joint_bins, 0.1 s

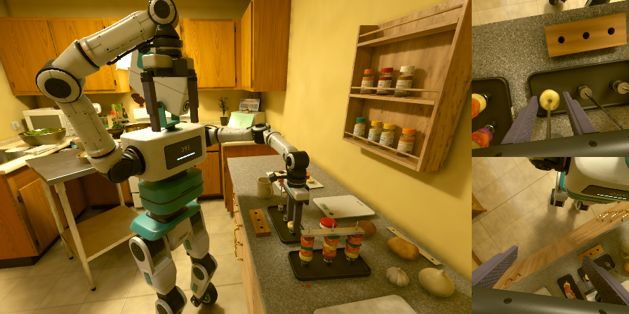R joints 169 24 -128 75 -26 115 -139, 323 -185 1383, 0 0 -100, 0 100 0, 128. L joints 98 13 -105 58 -76 84 -97, 584 99 969, 0 0 -100, -63 77 0, 50. Torso joints 391. Base. Camera 779 -590 1487, -51 79 -33, 84 54 -2

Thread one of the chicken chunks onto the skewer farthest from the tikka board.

128 128 128 128 128 128 128 255 134 127 131 125 131 135 126 99 128 128 128 128
